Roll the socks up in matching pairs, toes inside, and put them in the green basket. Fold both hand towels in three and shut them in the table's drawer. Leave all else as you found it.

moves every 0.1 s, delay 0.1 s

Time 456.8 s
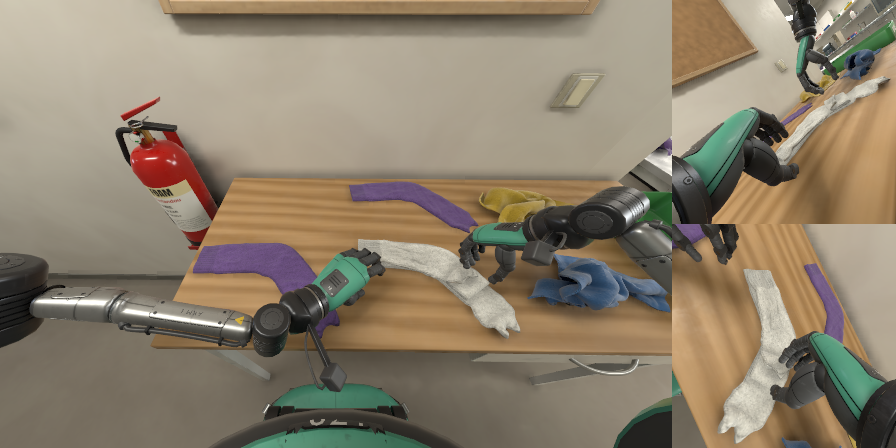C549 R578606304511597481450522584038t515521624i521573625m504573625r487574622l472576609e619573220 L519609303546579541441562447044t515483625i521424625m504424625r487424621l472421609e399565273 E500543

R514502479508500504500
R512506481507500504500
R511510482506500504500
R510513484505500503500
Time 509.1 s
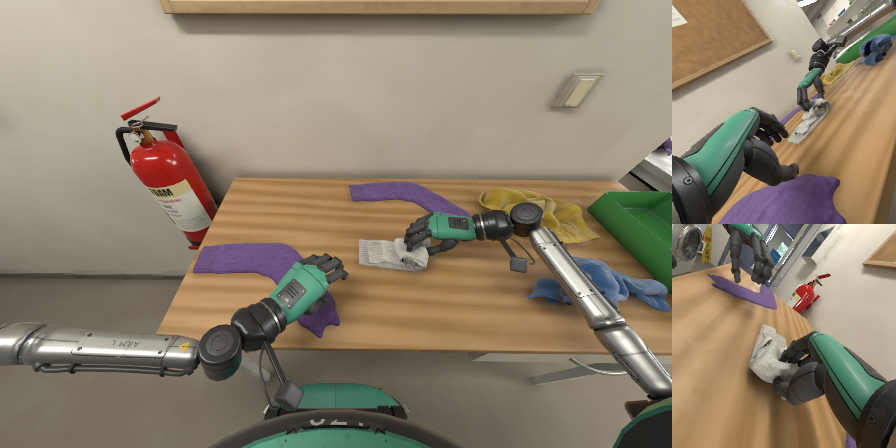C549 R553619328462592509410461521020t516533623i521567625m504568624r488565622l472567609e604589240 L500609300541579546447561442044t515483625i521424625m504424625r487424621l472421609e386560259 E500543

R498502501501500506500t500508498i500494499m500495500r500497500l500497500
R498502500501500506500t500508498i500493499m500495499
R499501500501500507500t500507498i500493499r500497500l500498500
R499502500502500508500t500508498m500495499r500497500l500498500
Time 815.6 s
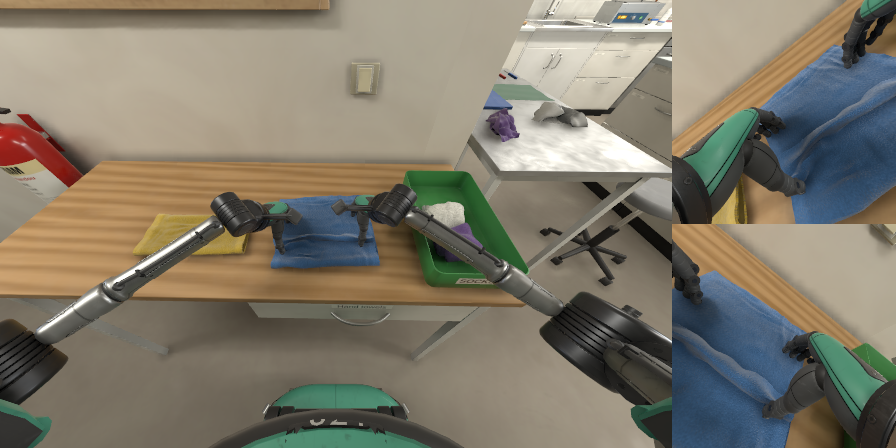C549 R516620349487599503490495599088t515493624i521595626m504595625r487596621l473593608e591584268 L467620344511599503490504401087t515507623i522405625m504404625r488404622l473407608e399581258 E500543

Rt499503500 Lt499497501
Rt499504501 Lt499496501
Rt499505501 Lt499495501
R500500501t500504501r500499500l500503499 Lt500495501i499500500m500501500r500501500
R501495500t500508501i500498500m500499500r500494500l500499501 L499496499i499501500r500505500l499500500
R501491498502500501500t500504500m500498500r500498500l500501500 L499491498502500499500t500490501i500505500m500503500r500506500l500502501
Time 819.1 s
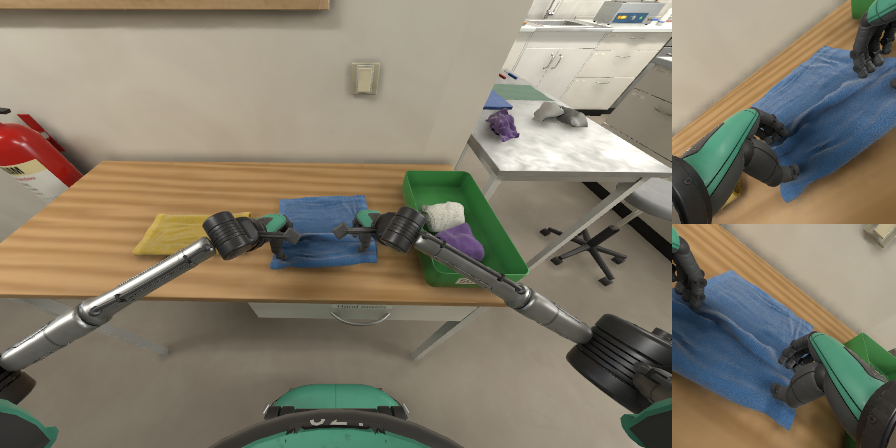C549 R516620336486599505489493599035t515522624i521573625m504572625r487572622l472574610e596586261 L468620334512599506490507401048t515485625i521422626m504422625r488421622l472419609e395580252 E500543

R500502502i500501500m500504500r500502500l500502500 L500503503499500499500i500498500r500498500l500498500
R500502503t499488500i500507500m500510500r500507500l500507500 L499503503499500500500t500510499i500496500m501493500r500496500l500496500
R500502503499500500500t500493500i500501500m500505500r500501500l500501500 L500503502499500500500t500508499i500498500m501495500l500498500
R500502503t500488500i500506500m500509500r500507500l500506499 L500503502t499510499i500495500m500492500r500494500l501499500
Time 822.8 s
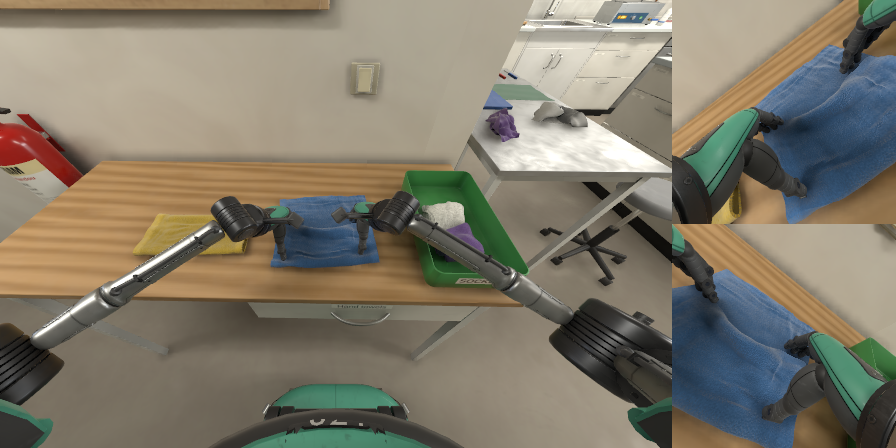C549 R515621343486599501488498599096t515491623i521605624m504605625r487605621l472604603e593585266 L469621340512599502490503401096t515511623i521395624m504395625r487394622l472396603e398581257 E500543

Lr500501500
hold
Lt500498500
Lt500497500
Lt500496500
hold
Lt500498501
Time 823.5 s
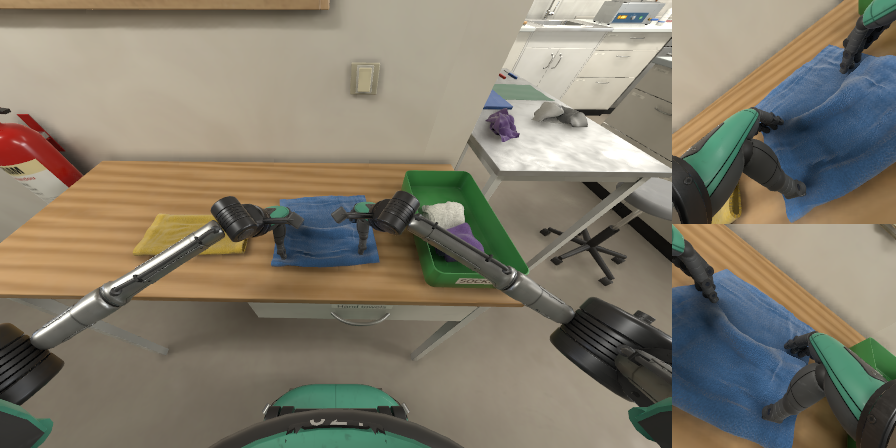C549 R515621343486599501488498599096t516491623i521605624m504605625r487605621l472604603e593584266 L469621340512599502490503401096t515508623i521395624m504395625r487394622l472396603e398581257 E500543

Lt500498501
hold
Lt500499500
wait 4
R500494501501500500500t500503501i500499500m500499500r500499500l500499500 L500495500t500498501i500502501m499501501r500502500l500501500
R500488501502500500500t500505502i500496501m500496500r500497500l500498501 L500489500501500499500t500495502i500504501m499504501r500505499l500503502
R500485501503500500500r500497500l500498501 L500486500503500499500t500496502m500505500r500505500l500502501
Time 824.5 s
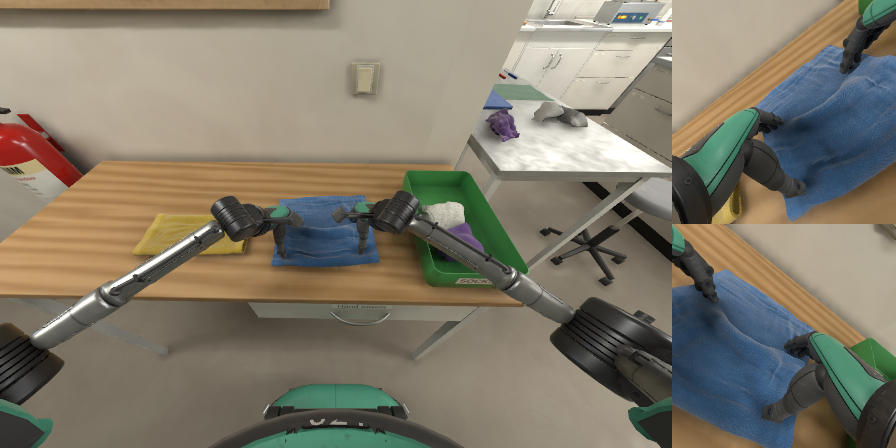C549 R515620343486599501488498599096t516492623i521605624m504605625r487605621l472603603e593584266 L469620340512599502490503401096t515508623i521395624m504394625r487395622l472397603e398581257 E500543

R500487500504500500500i500495500r500497500l500501500 L500487499503500500500m500501499r500502500l500499500
R501492498t499500500i500497500m500497500r500496500l500497502 L499491498502500500500t499500500i500499499m501503499r500502500l500501501
R501497498502500500500t499502500i500498500m500497500l500501500 L499496497t499498500i500498499m500505500r500504500
R501499498t500503500i500498500m500499500r500496500l500497502 L500499496501501500500t500498499r500504500l501503502
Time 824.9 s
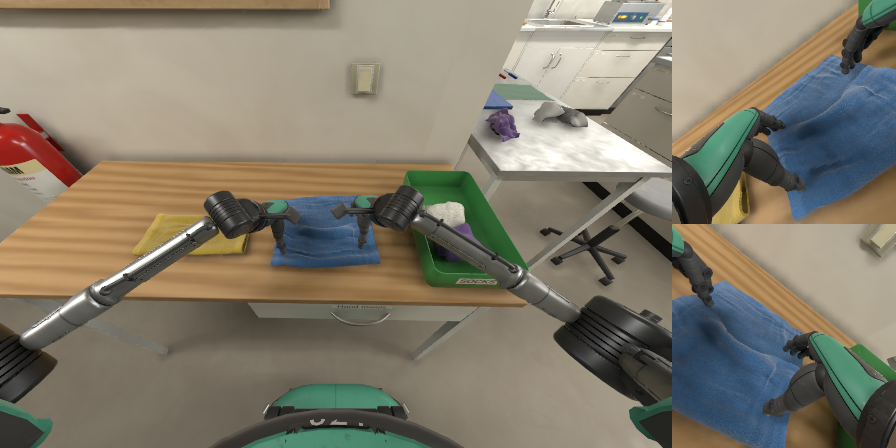C549 R516615343486599505488493599089t515496625i521599625m504601625r487601621l472602604e594583266 L469615340513599505490507401088t515504625i521403627m504398625r487400621l472398603e397580256 E500543

R500499496501500500500t500510501i500493501m500498500r500494500l500494503 L501499496502501500500t500497499i500499498m500505500r500505500
R501499495501500500500t500503500i500495500m500495500l500496502 L500499495t500497500i500502498m500504500l500503502
R501499494501500499500t500503499i500495500m500495500r500495500l500497501 L500499494501501500500t500494501i500498499r500503500l500504502
R501499493502500499500t500500499m500495500l500496502 L500500493501501500500t500497500i500497499m500502500r500503500l500502501
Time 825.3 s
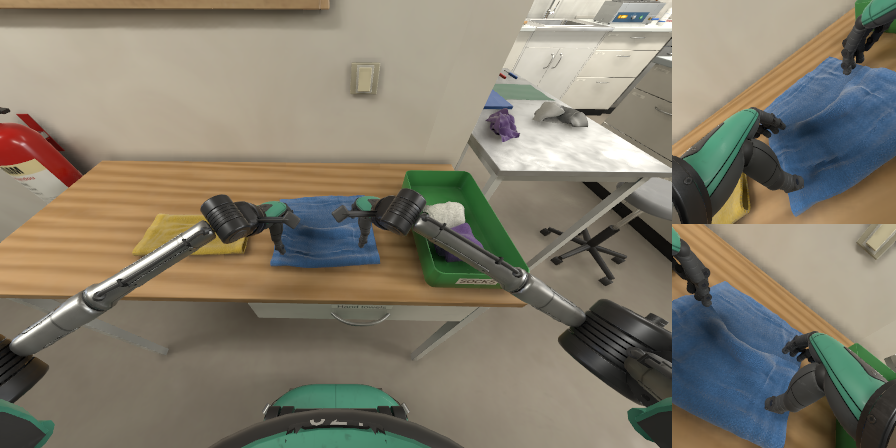C549 R516614341486599507488491599078t515503625i521593626m504597625r487594621l472596606e595583265 L469614338513599507489509401080t515501624i521405626m504405625r487405621l472402606e396579254 E500543

R502500493t500503500i500496500m500495500r500495500l500495502 L500500493t500497500i500503500m500505500r500506500l500503501
R502500492501499500500t500503500m500495500l500497501 L500499492501500500500t500498500i500510500m500505500l500504502e494496496
R502499491501499500500t500505500i500495500m500495500r500495500l500496501 L500499491502501500500t500497500i500511500m500505500r500506500l500504502
R502500489501500500500m500495500 L500500490t500497500i500503500m500505500l500506502
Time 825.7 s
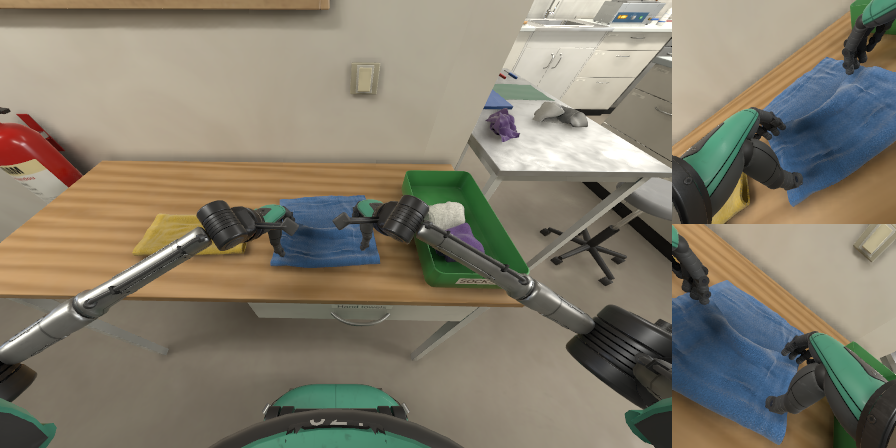C549 R517614338487599509488489599070t515505624i521589625m504590625r488589621l472591609e597584263 L469614335513599509489510401072t515496625i521408626m504410625r488411621l472407608e394579253 E500543

R502500488501500500500t500505500i500497500m500498500r500495500l500495500 L501500489501501500500i500503500m500505500r500505500l500507501
R502500488501500499500t501514499i500493500m500496500 L501499488t500497500i500504500m500505500l500504500
R503499487501500499500t500504500i500495500m500496500r500496500l500496500 L500499488501501500500t500497500i500503500m500505500r500505500l500499499
R503500486501500500500t500502500i500496500m500495500r500496500l500497500 L500500487501501500500t500497500i500503500m500504500l499497498
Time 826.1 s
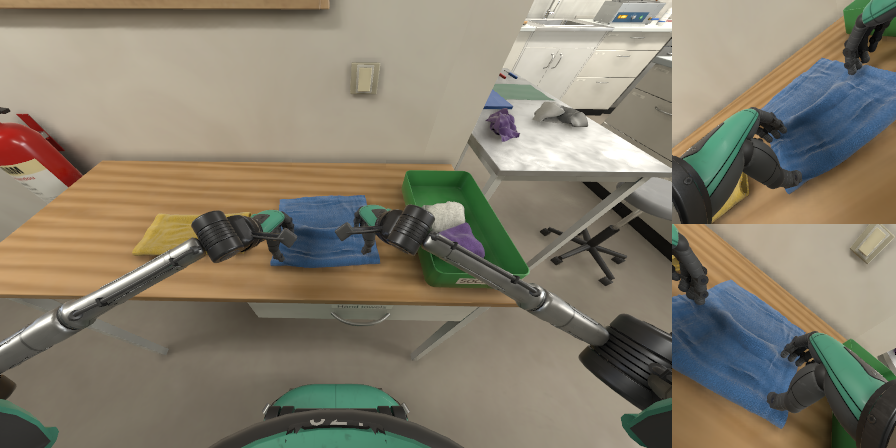C549 R518614334487599511488487598057t515513624i521583625m504586625r488584621l473585609e600584260 L469614331513599511487512402062t515493625i521415626m504416625r488417621l473417611e391577250 E500543

R503500486502499500500t499500500i500497500m500495500r500495500l500496500 L500500487t500497500i500504500m500505500r500504500l499499498
R503500485i500497500m500495500 L501500486501500500500t500496500l499503498
R502500486t500504500m500499500r500497500l500497500 L501499488t500496500i500504500m500503500r500503500l499504498
R502500489t501513498i500493499m500498499 L500500490501501500500t500496500i500504500m500502500l500501499
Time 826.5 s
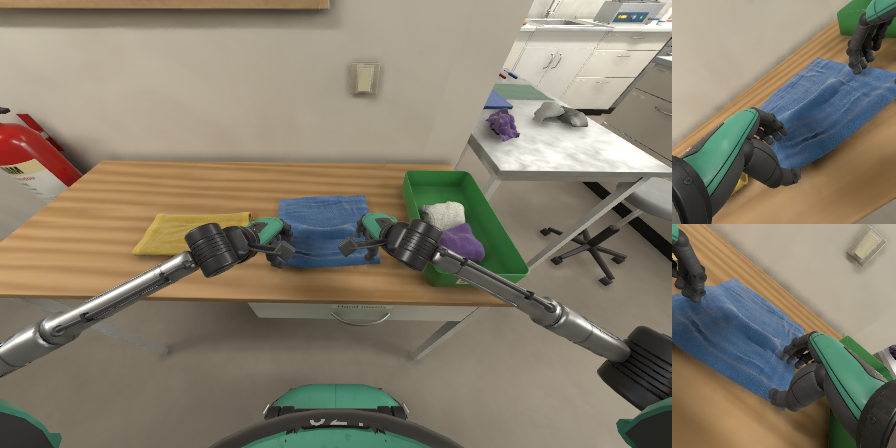C549 R519614328487598513487485598048t515516624i521578625m504579625r488578621l473580609e603583255 L469614325513598512486514402053t515489625i521420626m504422625r488421621l473419610e389576246 E500543

R502500492501500499500t500501500i500499500m500499500 L500500493t500496500l500501500
Rt500507499i500495499m500496500 Lt500498500
R500500499500500500500t499494501i500502500m500498500 L500500499t500490499i500506499m500503500
Rm500499500 Lt500498500i500502500m500501500
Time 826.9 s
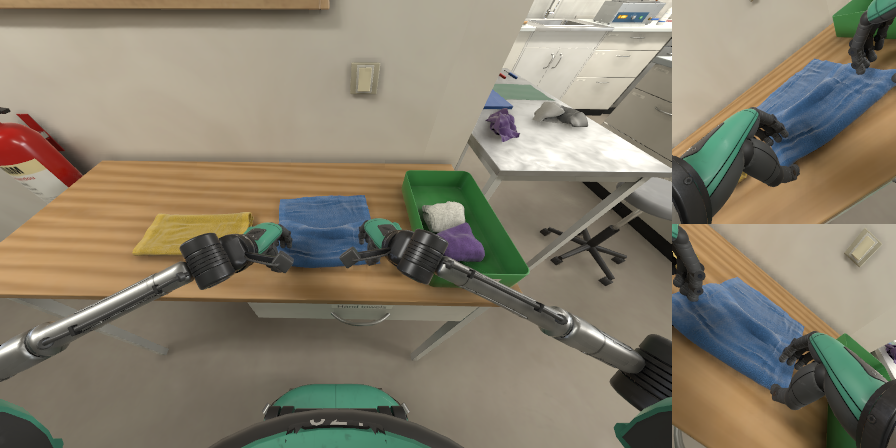C549 R520614324488598515487484598039t515522623i521574625m504577625r488577621l473579609e604583253 L469614322513598513485515402046t515485625i521423626m504424625r488423621l472421609e388575244 E500543

Ri500503501 Li500499500m500499500
R500500500t500499500i500500501m500499500r500499500l500499500 L500500500t500502500i501498500m500499500r500501500l500501500
R500503499 L500503500
R500507499t501502500i500498499m500498500r500498500l500498500 L500507499501500501500t500499500i500501500r500502500l500502500
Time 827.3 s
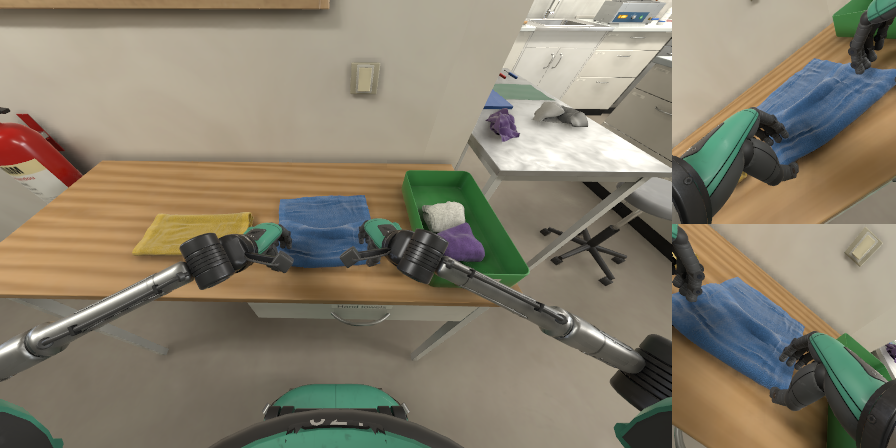C549 R520614324488598514487484598043t514518624i521576626m504576625r488577621l473578609e604583253 L469614322513598513486515402042t515482625i521425625m504424625r488423621l472422609e388575244 E500543

R500509499t501504500i500497499m500500501 L500509499t500494500i500503500m500501500l500501500
R500509499t500501500i500499500m500499500l500498500e501499499 L499509500t500498500i500502500m500502500l500502500
R500509499t500503500i500498500r500498500 L499509500t500495499i500503499r500501500
R500509499t500509499i500495500m500497500 L500509499t500501500i499500500
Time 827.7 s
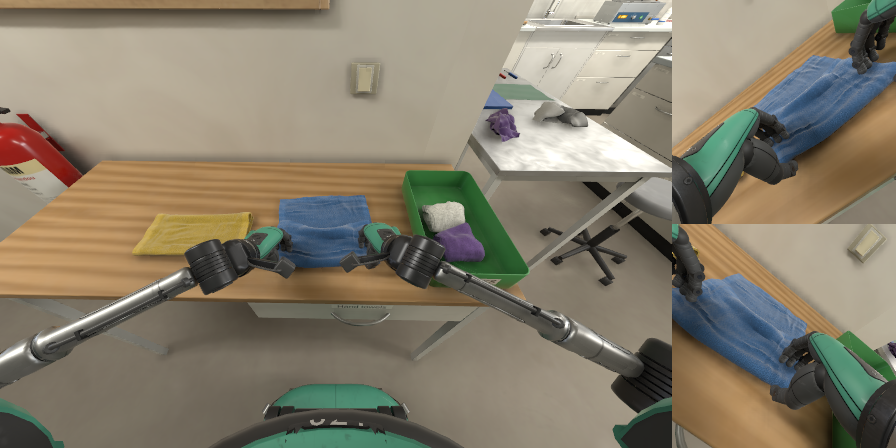C549 R520618324488598514487485598039t515521624i521573625m504575625r488575621l472576609e604584252 L469618322512598514485516402037t515478624i521427625m504425625r488425621l472423609e388576243 E500543

Rt500501500i500499500m500499500 L500505499501500500500i500499500m500501500
R500501500t500497500i500502500 L500501500
hold
hold
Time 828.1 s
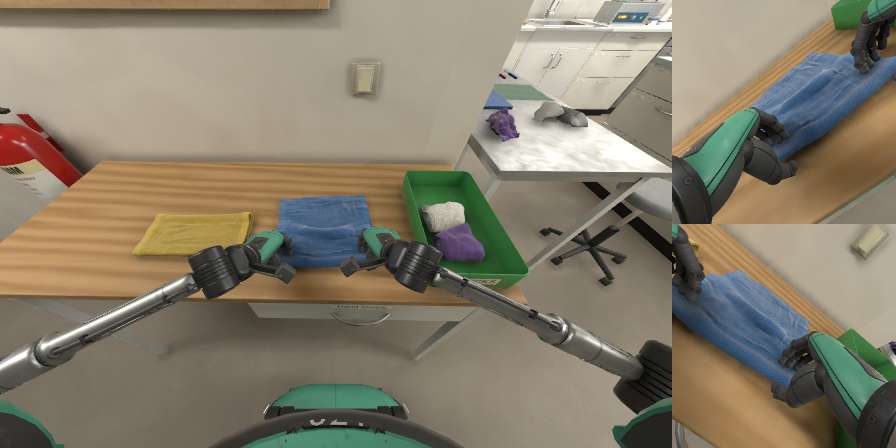C549 R520620324488598514487484598034t515523624i521572625m504573625r488573621l472576609e605584252 L469620322512598515485516402037t515479624i521427625m504427625r488426621l472424609e388577242 E500543

R500500500
R500501500 L500501500
hold
R500501500 L501502500
R500502500
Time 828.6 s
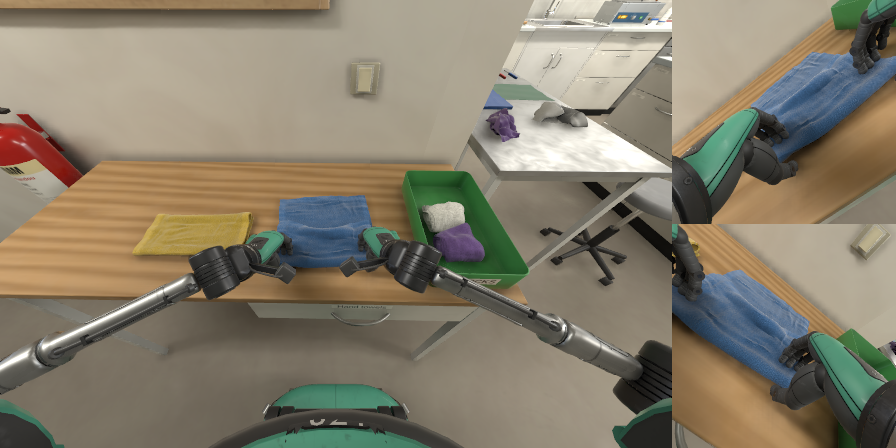C549 R520620324488598514487484598038t515521624i521573625m504573625r488573621l472576609e604584252 L469620322512598515485516402037t515479624i521427625m504427625r488426621l472424609e389577242 E500543

L500502500
R499502500
Lt500501500
Rt500502500i500498500m500498500r500499500l500498500 Lt500499500i500502500m500502500r500502500l500502500
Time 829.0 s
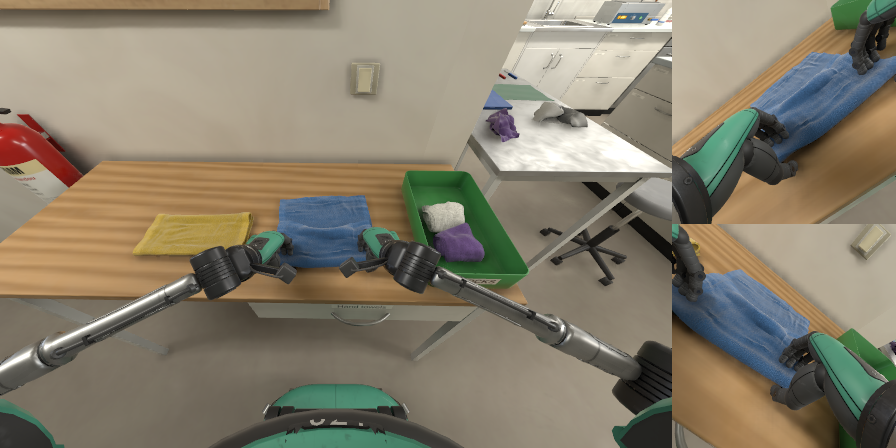C549 R519621324488598514487484598038t515521624i521573625m504573625r488573621l472576609e604584252 L469621322512598515485517402037t515479624i521427625m504427625r488426621l472424609e389577242 E500543

R500501501501500501500t501504500m500499500r500495500l500495500 L500502501t500496500i500501500m500501500r500506500l500505500
R500501502502500501500t501511498i500495499m500498499 L500502501501500499500t501490498i500504499m500502499l500505500
R500501502503500500500t502518496i500492498m500496499r500496500l500496500 L500502502503500499500t501483496i500508499m500504499r500504500l500504500
R500501501503500500500t502520495i500490498m500494499r500497500l500497500 L500501502503500500500t501485496i500508499m500505499r500503500
R499500501503500501500i500492498m500494499r500497500l500497500 L500500501503500500500t501486496i499508498m500505499l500502500
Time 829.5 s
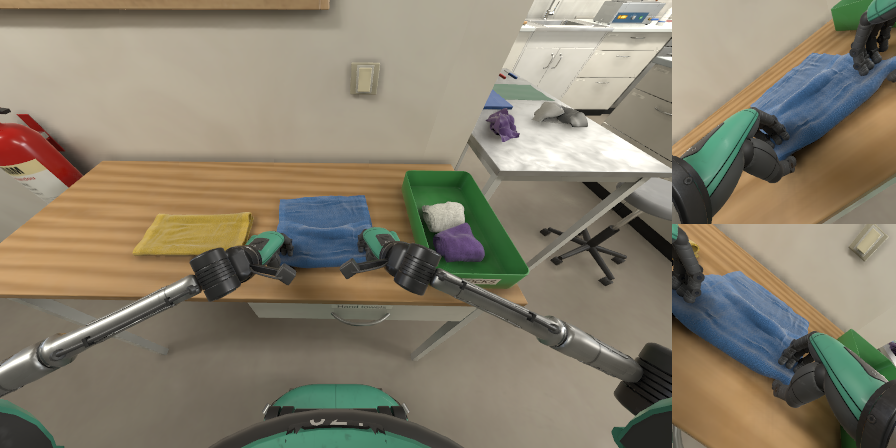C549 R519621324487598517487482597023t516531622i521568624m504570624r488569621l472571609e604584251 L469621323513598517485519403024t516469623i521431624m504430624r488431621l472430609e389577242 E500543

R500501501503500501500t500508498i500493499m500494500r500496500l500496500 L500500501503500499500t501489497i499508498m500506499r500503500l500503500
R500501501503500500500t500505499i499494500m500495500r500496500l500496500 L501501501503500499500t501491497r500503500l500504500
R500501501503500500500t500506498i499494499r500496500l500496500 L501501501503500500500t500494498i500506499m500504499r500504500l500504500
R499501501504500501500t500507498i500493499m500495499r500496500l500496500 L500501501504499499500t500494498i500507499m500504500r500504500l500503500
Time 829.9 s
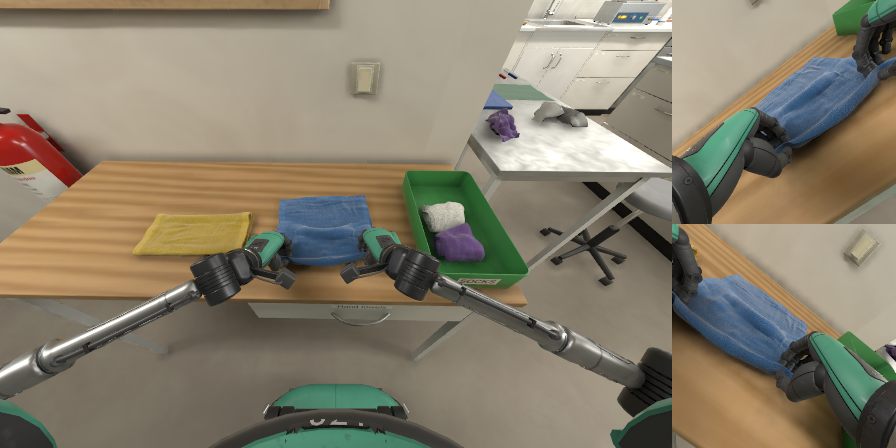C549 R519621325487597521487477597006t517542620i521561624m504564624r488564621l472566609e605585250 L469621324514597521485523404005t517457619i520438623m504436623r488435621l472433609e389578240 E500543

R500501501504500501500i500493498r500496500l500497500 L500501502504500499500l500503500
R500501501505500500500t500509497m500495499l500497500 L500501501505500499500t500492498i500507498m500504500r500503500
R500501501505500500500i500492498m500495499r500497500l500497500 L500501501505500499500t500491497i500508498m500504499r500503500l501502500
R500501501506500501500t500510496i500491497 L500501501506500499500t500491497i500509498l501502500
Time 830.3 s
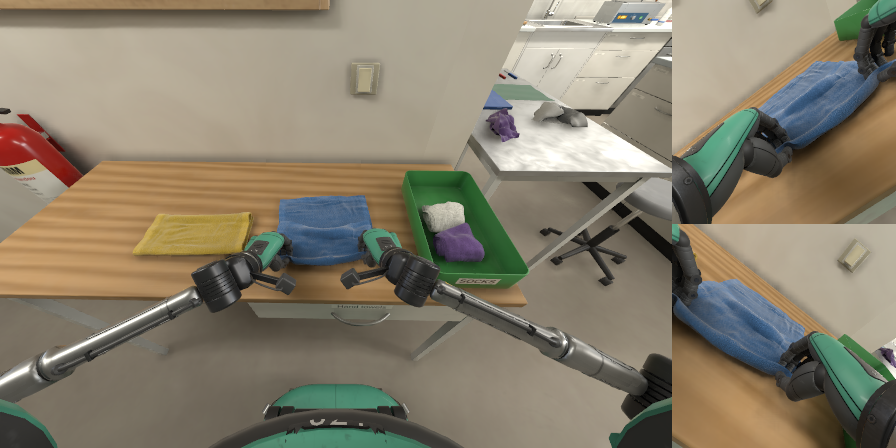C549 R519621326486595527488471595004t517542621i521560624m504561624r488559621l472562609e605585248 L469621324514595527486529405003t517457620i520438624m504439624r488439621l472437609e389579239 E500543

R500501501506500501500m500495499 L500501502507500499500t500491496i500510497m500504499r500502500l500502500
R500501501507500501500t500511496i499490497r500499500l501499500 L501501501507500499500t500490496r500502500l500502500
R499501501508500501500 L501501501508500499500i500510497m500505499
R500502501510500501500t500512496m500495498r500499500l500499500 L500501501510500498500l500501500
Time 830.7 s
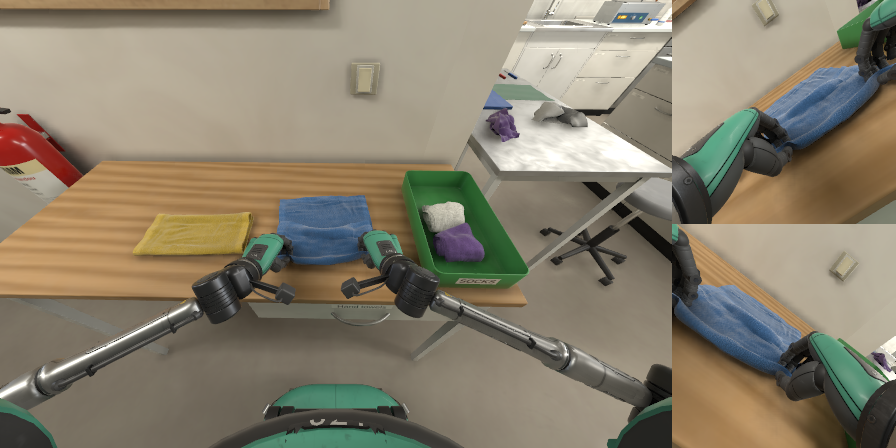C549 R519621327485592536488462592003t517543621i521560625m504560625r488557621l472559609e605586245 L470621325516592536486538409003t517456620i521438625m504439624r488442621l472439609e389580235 E500543

R500501500510499502500i500489496m500494498l500498500 L500501501510500498500t500489496i499511496r500501500l500501500
R500501500507499501500i500488496r500499501 L500501500507500499500m501505498l500501500
Rt501512495 Lr500501500l500501500
Rr500499500l500499500 L500501501i500512496
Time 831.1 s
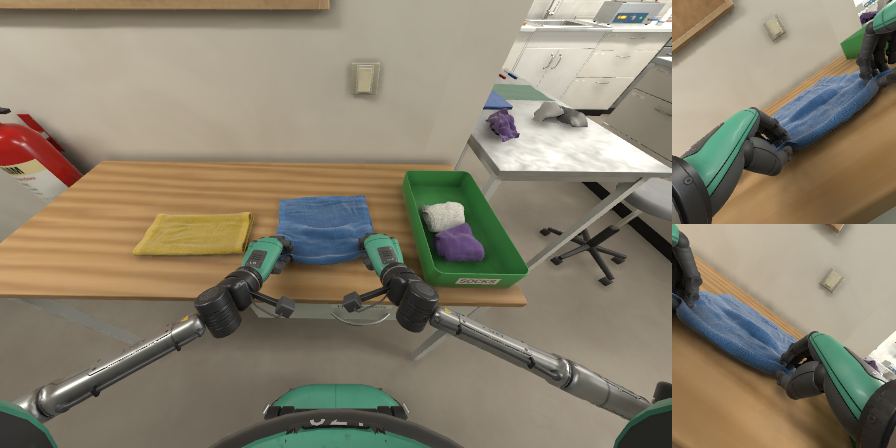C549 R519621327483586548488450586002t517544621i521561625m503560625r488556621l472557609e605587241 L470621326517586548487550414002t517456621i520438625m504440625r488443621l472441609e390582231 E500543

Rm501494498
R500501501 L501501501
Ri499487496r500499500
Rt500513495
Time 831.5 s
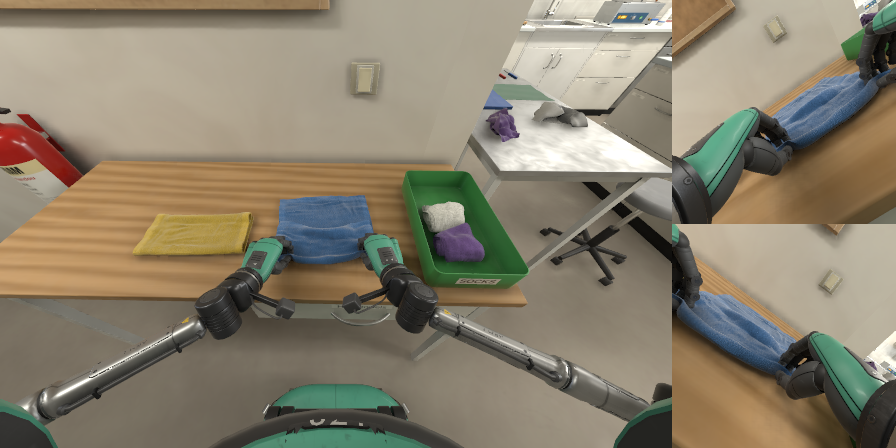C549 R519621327483586548488450586002t517543621i521561625m504559625r488555621l472556609e605588241 L470622326517586548487550415002t517456621i521438625m504440625r488443621l472441609e390582230 E500543

Rm500494498
Ri500487495m500493497l500499500 L500501501
Rt501514494i500486495r500499500
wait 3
R500502501
L500502501
R500501500
L500501500
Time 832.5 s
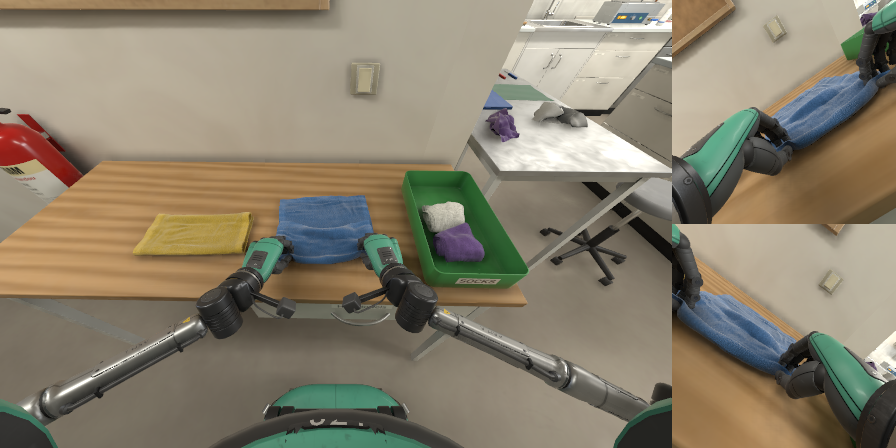C549 R519621327483586548488450586002t517543622i521560626m504559625r488554622l472555609e605588241 L470622326517586548487550415002t517455621i521438625m504440625r488443621l472441609e391582231 E500543

hold
L500501501
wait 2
R500495499497500501500 L499494500497500500500
R500488498494500501500 L499487499495500500500
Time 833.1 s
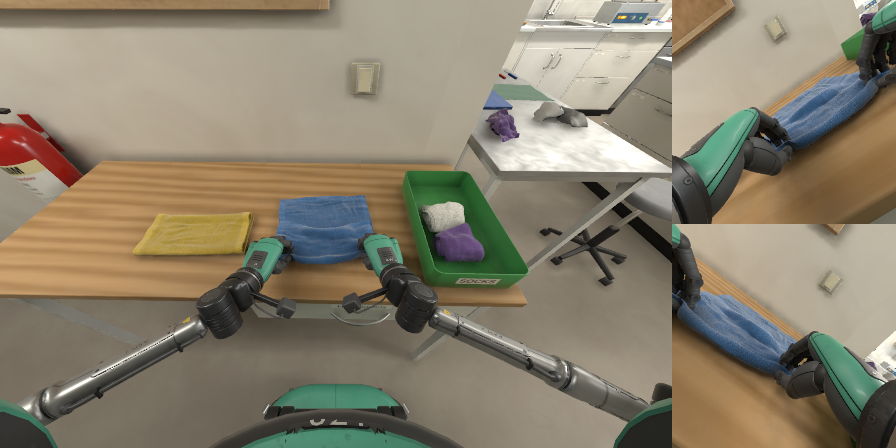C549 R519621327483586548488450586002t517543622i521560626m504559625r488554622l472555609e605588241 L470622326517586548487550414002t517455621i521438625m504440625r488443621l472441609e391582230 E500543

R501482496492500500500 L499482498492500500500
R501481493490500500500 L499480496490501500500l500501500
R501482491489501499500 L499481494489501501500
R500484489489501498500r500499500 L499484492488500502500t500489495r500501500
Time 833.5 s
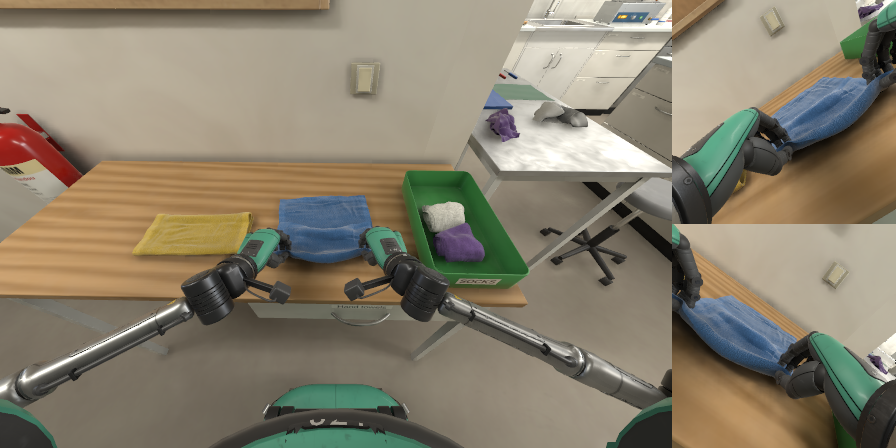C549 R519615324483592536489462592002t517543622i521560626m504559625r488554622l472555609e607585244 L469614324518591536487539409002t517456621i521438625m504440625r488443621l472442609e387578235 E500543

R499486488488500499500l500499500 L500487491488500502500
R500487489488500499500 L500488492488500502500m500505498
R500486491488500498500 L500486493488500502500
R500485493488500498500 L500484494488500502500t500488495
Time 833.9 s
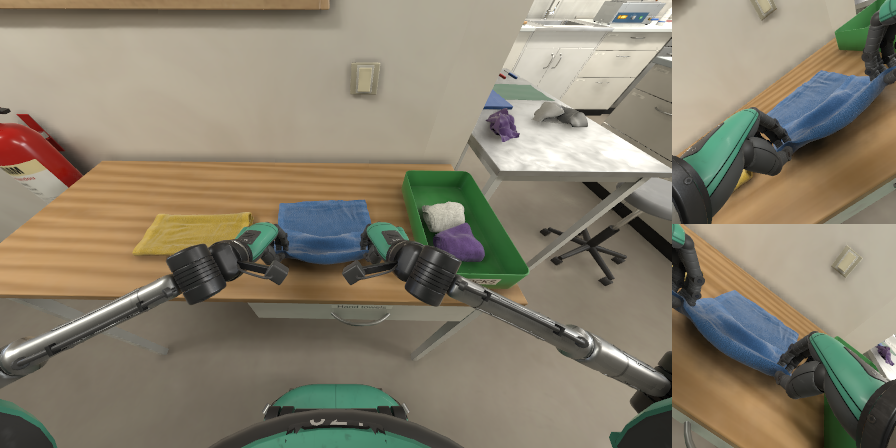C549 R519609318485597520488479597002t517543622i521560626m504558625r488553622l472555609e607583248 L469609320515597520486522403002t517456621i521438625m504441625r488444621l472442609e386574240 E500543

R499483494488500499500 L500483496488500501500i499512496m500505498
R499482495488500499500m501493498 L500483497488500502500
R500484495488500498500 L500485496488500502500
R500487494488500498500 L501488495488500502500
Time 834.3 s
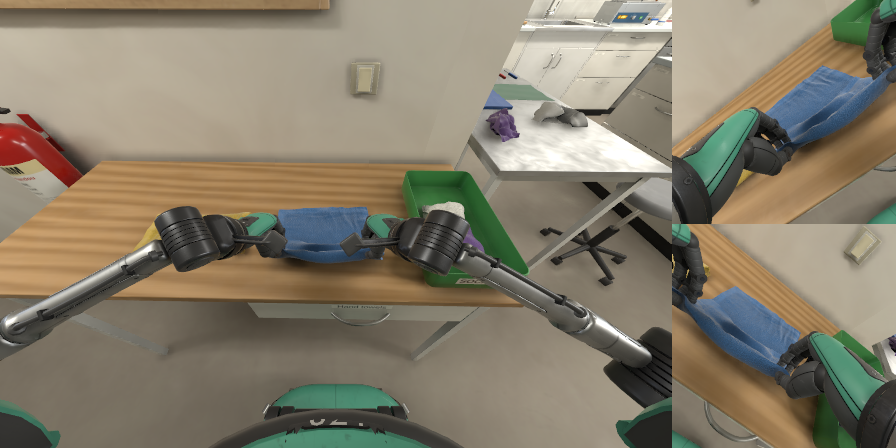C549 R519602315487599502488496599002t517542622i521559625m504558625r488553622l472555609e604583255 L469602317512599502486504401002t517457621i520439625m504441624r488444621l472442609e387573247 E500543

R499492491488500498500t500516493i499486495e493497515 L500492492488501502500
R499497488488500499500 L500496489488500502500
R499500486488500499500r500499500 L500499488488500502500i500512496
R500500488488500498500l500499500 L500500490489500502500e504499510
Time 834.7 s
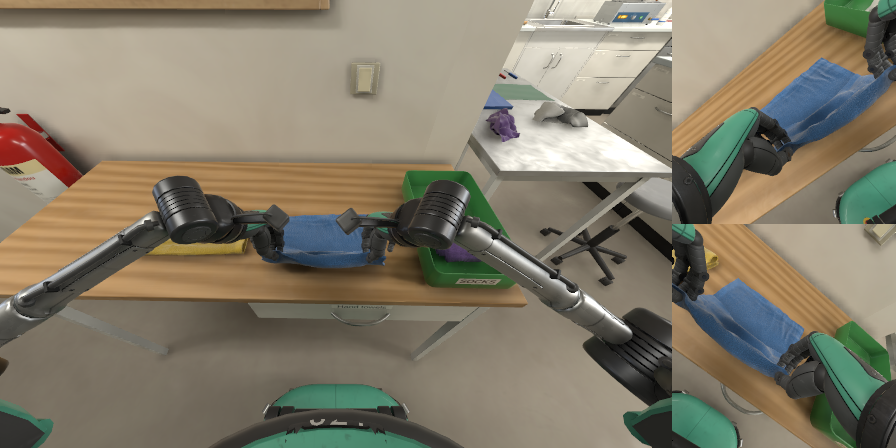C549 R519599310489598484488514598002t517542623i521559625m504557625r488553622l472555609e601582261 L469599312510598484486486402002t517457622i520439625m504441624r488444621l472442609e390573253 E500543

R500498500490500498500t501517493 L500498501490500502500t501486494m500505498
R500494514492500499500 L500495514492500501500r500501500l500501500
R500492526493500499500 L501493524493500501500
R500492532493500499500m500493497 L501492530493500501500
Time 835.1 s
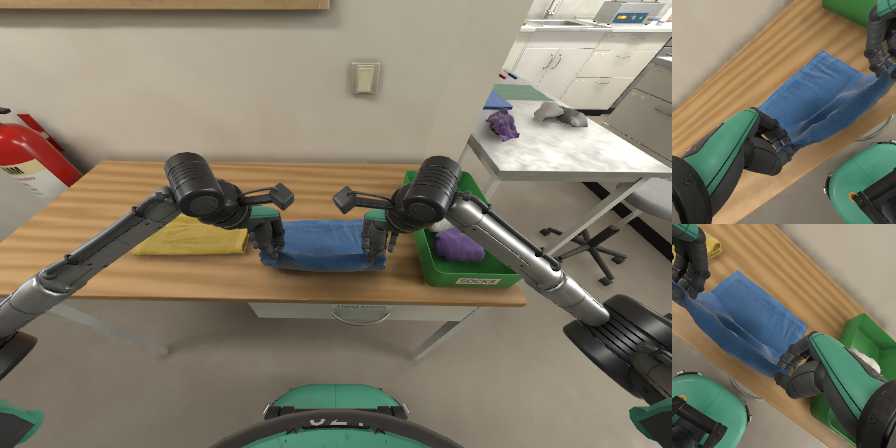C549 R519598311492595471488528595002t517541623i521558625m504557625r488552622l472554609e596582266 L469598314508595471486472405002t517457622i521439625m503442624r488445621l472443609e394574259 E500543

R500495532494500500500 L501495531494500501500
R501499529494500499500 L500498528494500501500
R501501526495500499500 L500501525495500501500
R500502522495501499500t501518492 L500502522496500501500
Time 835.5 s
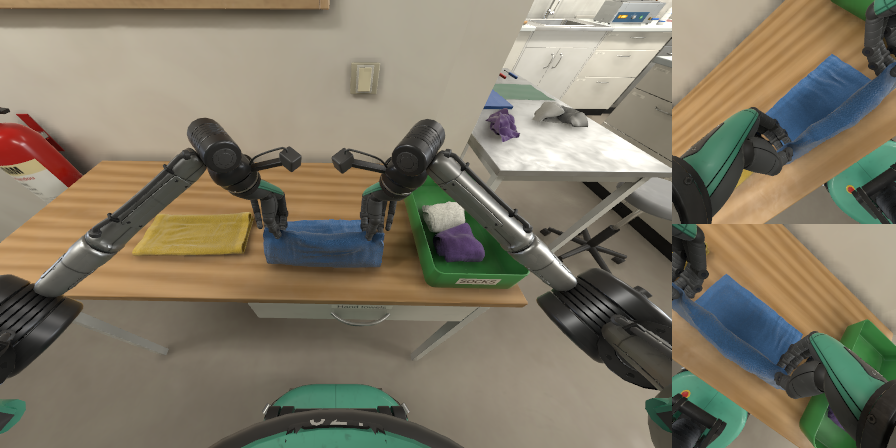C549 R519596324493592461488538592002t517541623i521558625m504557625r488552622l472554609e590579274 L469596326507592461486462408002t517458622i521440625m503442624r488445621l472443609e402573269 E500543

R500502518497501500500 L500502517497500501500
R500502513498500500500 L500501512498500501500
R501501506 L500501506499500500500
R500500501
